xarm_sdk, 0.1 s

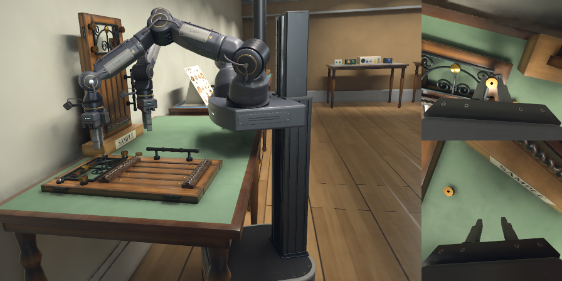R 439 -54 84, 0 0 -100, 29 -96 0, 42. L 605 141 76, -1 0 -100, -22 -98 0, 24. Base. Camera 374 1334 385, -14 -96 -26, -99 15 -4
right.set_servo_cartesian([439.0, -53.6, 84.4, -179.9, 0.3, 17.1])
right.set_gripper_position(321)
left.set_servo_cartesian([605.3, 141.3, 75.7, 179.9, 0.5, -12.8])
left.set_gripper_position(188)
base.move(0.0, 0.0, 0.0)

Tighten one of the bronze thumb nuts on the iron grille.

right.set_servo_cartesian([438.7, -54.2, 84.4, -179.9, 0.2, 17.0])
left.set_servo_cartesian([608.8, 137.7, 75.3, 180.0, 0.1, -11.6])
left.set_gripper_position(137)
base.move(0.1, 0.0, 0.0)
